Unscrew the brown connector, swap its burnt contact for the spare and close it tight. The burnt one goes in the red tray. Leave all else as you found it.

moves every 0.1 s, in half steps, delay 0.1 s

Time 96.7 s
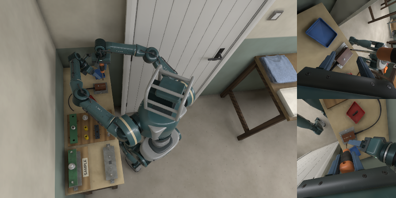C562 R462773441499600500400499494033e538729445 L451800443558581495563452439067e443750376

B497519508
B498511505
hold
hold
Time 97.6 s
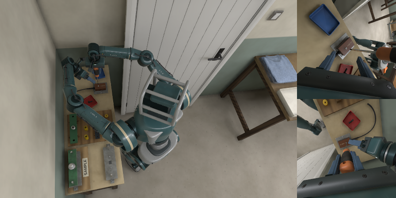C562 R455773434499600500400499492033e530729438 L444800435558581496564452440067e437750367

R500510500
R500518500
R501522503
R499522502
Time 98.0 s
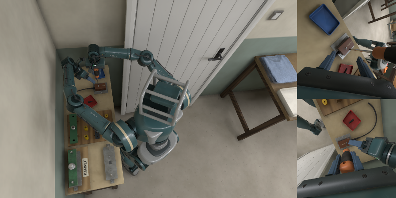C562 R455775434499600500400499492033e530730438 L444800435558581496564452440067e437750367

R499518502
R499514502
R500512500
R500512500
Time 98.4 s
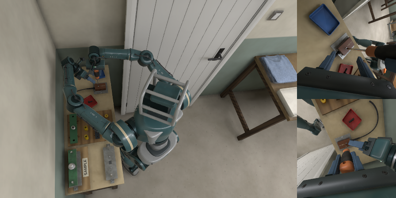C562 R455779434499600500400499492033e531732440 L444800435558581496564452440067e437750367

R500508500
hold
hold
R498508499500546500500
R498506499500590500500
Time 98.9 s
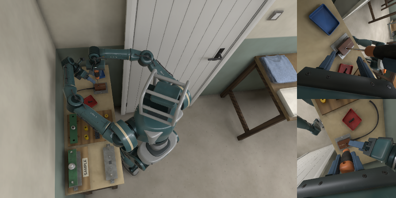C562 R455780434499600500400499492033e531732440 L444800435558581497564452440067e437750367

R498506499500606500500
R497504501500608500500
R497504501500610500500
R497504501500610500500
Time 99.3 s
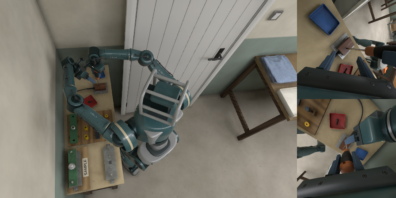C562 R455780434499600501420499561033e531731439 L444800435558581496564452440067e437750367

R497504501500610500500e495488488
R497504501500610500500
R497504501500608500500
R499504504500608500500
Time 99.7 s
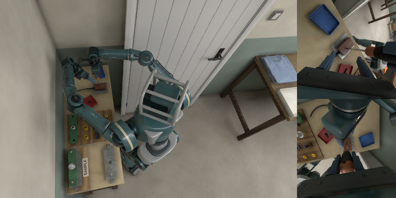C562 R454780434499600501490499600033e530729437 L444800435558581497564452440067e437750367

R499506504500610500500
R499506502500610500500
R499506502501610498500
R499506502501610498500
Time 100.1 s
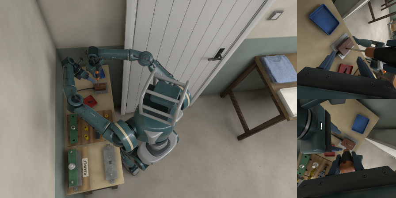C562 R454780435500600501565499576033e530727435 L444800435558581497564452440067e437750367

R501506503500608500500e499488489
R502506501500608500500
R502506501500610500500
R502506501501610498500
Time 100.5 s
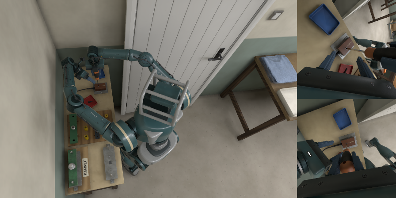C562 R455780435501600500600499504033e530725433 L444800435558581496564452440067e437750367

R502506501499610497500e502500501
R503506499500610500500
R503506499500608500500
R503504499498602499500
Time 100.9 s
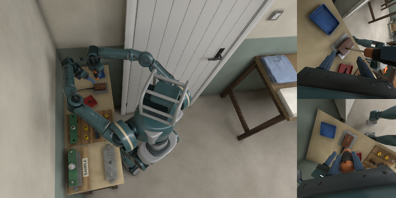C562 R455780435500600499572499430033e530724433 L444800435558581497564452440067e437750367

R500496500499560497500
R500490500501510498500
R500488500500452500500
R498492499500406500500
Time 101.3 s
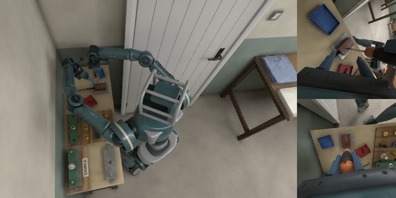C562 R455779435501600499534499406033e530723432 L444800435558581496564452440067e437750367

R497498501500386500500
R497502501500382500500
R497500501501382503500
R498500499501382503500
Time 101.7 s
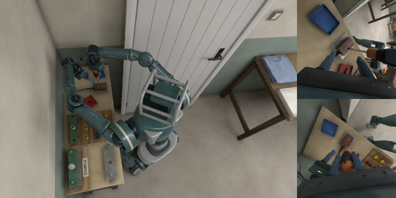C562 R455778435502600499591498458033e530725433 L444800435558581496564452440067e437750367

R498498499500382500500
R497500497500382500500
R497500497500382500500
R499500497502382501500
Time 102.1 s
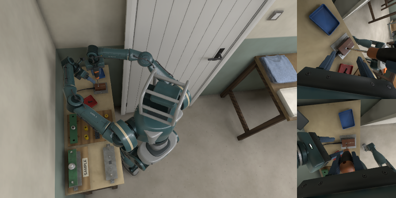C562 R454778435501600500590499544033e529728435 L444800435558581496564452440067e437750367

R499500497502384501500e503502505
R501500498500382500500
R501498498500382500500
R501500498500382500500
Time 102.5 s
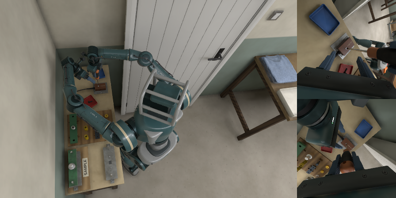C562 R454778435500600501523499597033e530729436 L444800435558581496564452440067e437750367

R503500499500382500500
R503500499500382500500
R503500499500384500500e503500505
R503498499500382500500
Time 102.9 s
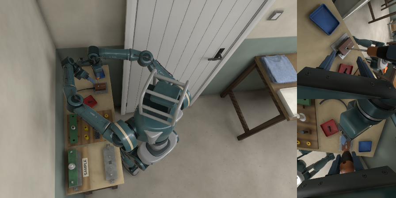C562 R455778434499600501439499579033e530731439 L444800435558581496564452440067e437750367

R503498499500382500500
R504500501500382500500
R501500503502382501500
R502502501502392501500
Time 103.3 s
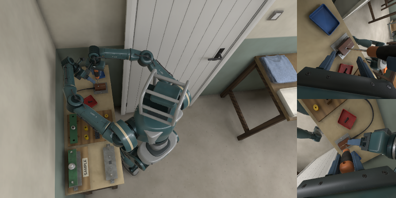C562 R455778434499600499400499503033e531732440 L444800435558581496564452440067e437750367

R502508501
R500514500500502500500
R498512499498550499500e501492496
R498506499500576500500e500490494
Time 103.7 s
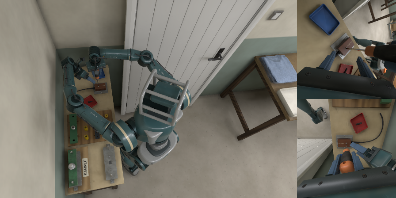C562 R455780434499600499408499461033e531734441 L444800435558581496564452440067e437750367

R499504497500556500500
hold
hold
hold
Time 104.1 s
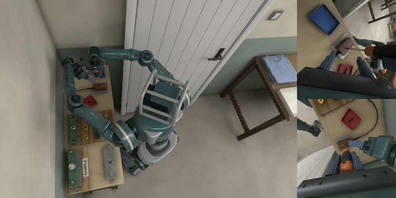C562 R455780434498600500400498497033e531732440 L444800435558581496564452440067e437750367

R498504499500550500500
R496506499498600499500
R496506501498618499500
R496506501500620500500
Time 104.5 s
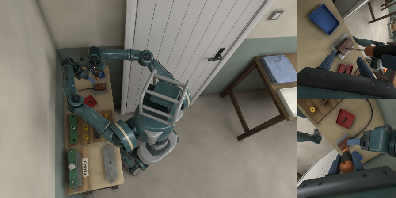C562 R455780434499600500405499532033e531732440 L444800435558581496564452440067e437750367

R496506501500620500500
R497506501500618500500
R497506501500620500500e497486489
R497506501500620500500
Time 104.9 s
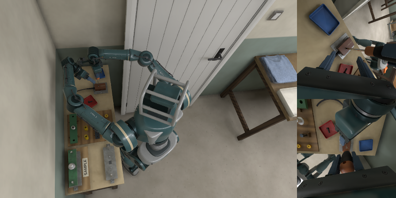C562 R454780434499600501465499594033e530730438 L444800435558581497564452440067e437750367

R497506501500620500500
R499506502500620500500
R499506504500618500500
R499506502500618500500
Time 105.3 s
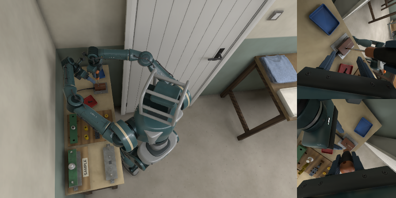C562 R454780435500600501550499586033e530728436 L444800435558581496564452440067e437750367

R499506502500620500500
R501506503500620500500
R501506503500620500500
R502506501501620498500e500486485
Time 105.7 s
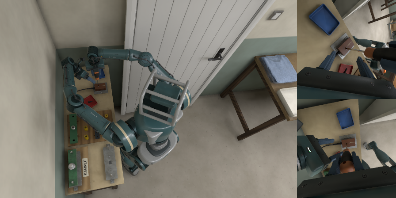C562 R455780435501600500599499516033e530726434 L444800435558581496564452440067e437750367

R502506501501620498500e501492492
R503506499501620498500
R502506501498620499500
R503504499498612499500
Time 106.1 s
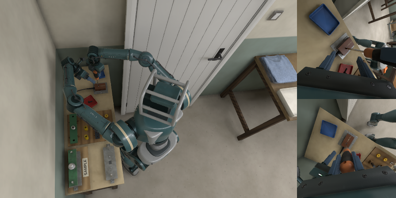C562 R455780435501600500582499442033e530724433 L444800435558581497564452440067e437750367

R501498498501568498500
R501490498501512498500
R500488500500452500500
R499494502500406500500
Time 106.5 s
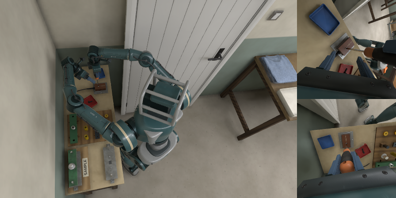C562 R455780435501600499533499405033e530723432 L444800435558581496564452440067e437750367

R497500503500386500500
R496500501500382500500
R496498499501382503500
R498500499501384503500
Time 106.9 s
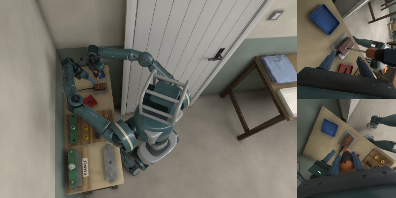C562 R455779436501600499591498458033e529726433 L444800435558581496564452440067e437750367

R498500499500382500500
R498500499500382500500
R499500497500382500500
R499498497502382501500
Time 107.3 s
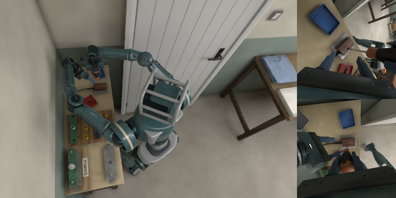C562 R454779435501600501590499544033e529728435 L444800435558581496564452440067e437750367

R499500496500382500500
R501500498500382500500
R501500498500382500500e505502506
R501500498500382500500
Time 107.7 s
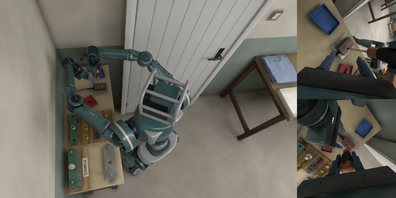C562 R454779435500600501523499597033e529730437 L444800435558581496564452440067e437750367

R501498498500382500500
R503500499500382500500
R503500499500382500500e506500506
R503500499500382500500
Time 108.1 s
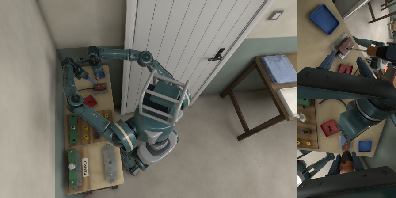C562 R454779434499600501439499579033e530731438 L444800435558581496564452440067e437750367

R502498501502382501500
R504500501500382500500
R504500501500382500500
R502502501500394500500
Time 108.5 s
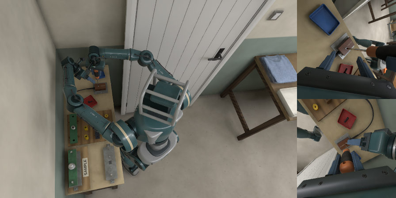C562 R455779434499600500400499502033e531732440 L444800435558581496564452440067e437750367

R500508500
R500514500500500500500
R498512499500550500500
R498506499500576500500
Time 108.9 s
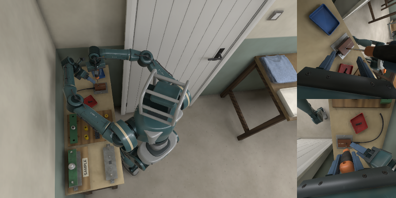C562 R455780434499600499408499460033e531734441 L444800435558581496564452440067e437750367

R498506499500556500500
R500506500500522500500
hold
hold
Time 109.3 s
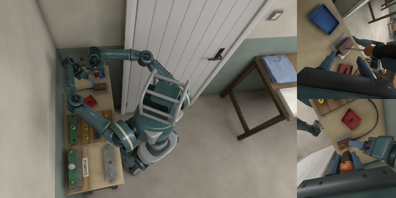C562 R455780434499600500400499496033e531733441 L444800435558581497564452440067e437750367

R498506499500550500500
R496506499500600500500e499488491
R496506501500618500500
R496506501500618500500
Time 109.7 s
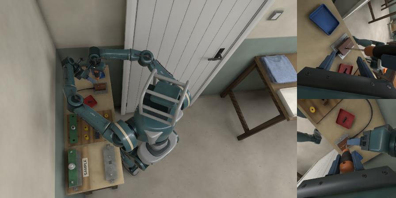C562 R455780434498600500405498532033e531732440 L444800435558581496564452440067e437750367

R496506501500620500500
R497506503500620500500
R497506503500620500500
R497506503500620500500
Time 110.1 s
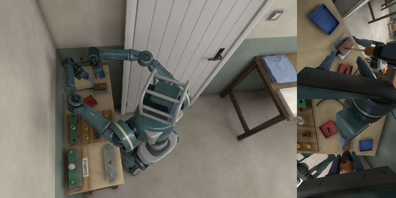C562 R454780434499600501464499593033e530730438 L444800435558581496564452440067e437750367

R497506501500620500500e498488487
R499506502500620500500
R499506502500622500500
R499506504500620500500
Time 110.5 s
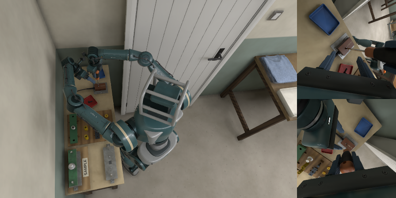C562 R454780435500600501550499587033e529728436 L444800435558581496564452440067e437750367

R501506503500620500500
R501506503500620500500
R501506503501620498500
R502506501501620498500
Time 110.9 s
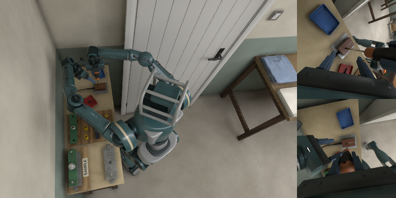C562 R455780435501600500599499516033e530727434 L444800435558581497564452440067e437750367

R502506501501622498500
R502506501500620500500
R503506499500620500500
R503504499501612498500
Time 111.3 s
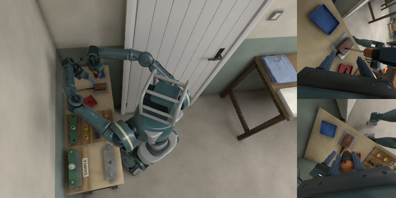C562 R455780435501600499574499433033e530724433 L444800435558581496564452440067e437750367

R500498500501566498500
R500490500500512500500
R499488502500452500500
R499494502500406500500
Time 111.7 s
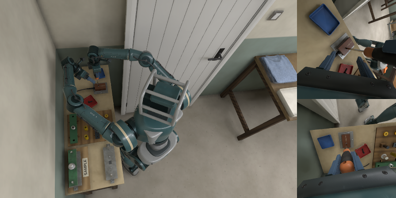C562 R455780435500600499535499406033e530723432 L444800435558581496564452440067e437750367

R497500501500386500500
R497500501500384500500
R497498501502382501500
R498500499502382501500
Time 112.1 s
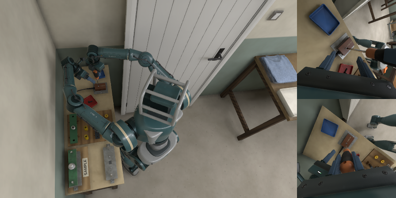C562 R455779436501600499591499458033e530726433 L444800435558581496564452440067e437750367

R496500499500382500500
R497500497500382500500
R499500497500384500500
R499498497500382500500
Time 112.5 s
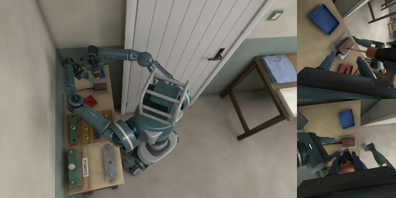C562 R454779435501600501590499543033e529728435 L444800435558581496564452440067e437750367

R499500497500380500500
R501500498500382500500
R501500498500382500500
R501500498500382500500
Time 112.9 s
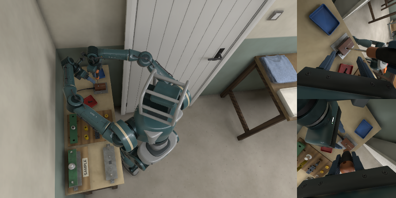C562 R454779435500600501523499597033e529730437 L444800435558581496564452440067e437750367

R503500497500382500500
R503498497500382500500e506500508
R503500499500382500500
R502500501500382500500e503500505
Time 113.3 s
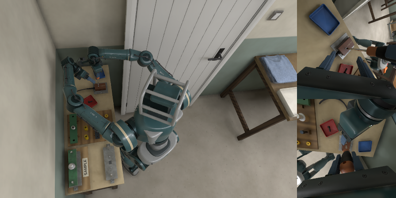C562 R455779434499600501448499586033e530731439 L444800435558581496564452440067e437750367

R502500501500382500500
R502498501500382500500
R502500501500382500500
R502502501500392500500
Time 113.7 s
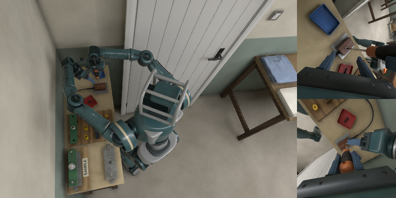C562 R455779434499600500400499503033e531732440 L444800435558581496564452440067e437750367

R502508501
R500514500500500500500
R498512499500550500500
R498506499500576500500
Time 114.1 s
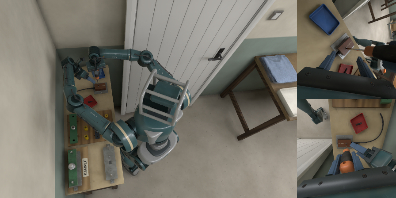C562 R455780434499600499408499460033e531734441 L444800435558581496564452440067e437750367

R498506499500556500500
R498506499500522500500
hold
hold
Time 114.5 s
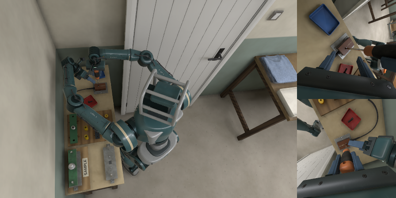C562 R455780434499600500400499496033e531734441 L444800435558581496564452440067e437750367

R498506499500550500500
R498506499500600500500
R496506499500618500500e499488489
R496506501500620500500
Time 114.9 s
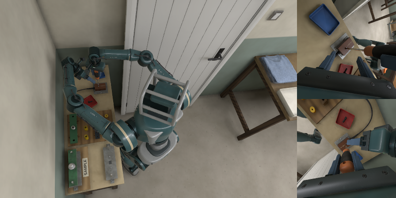C562 R455780434498600500405499532033e531733441 L444800435558581496564452440067e437750367

R496506501500620500500
R497506501500620500500
R497506501500618500500
R497506503500620500500
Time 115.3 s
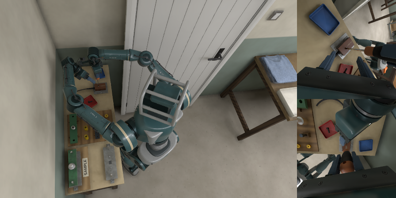C562 R454780434499600501464499593033e530731438 L444800435558581496564452440067e437750367

R499506504500620500500
R499506502500620500500
R499506502500620500500e499488489
R499506502500620500500
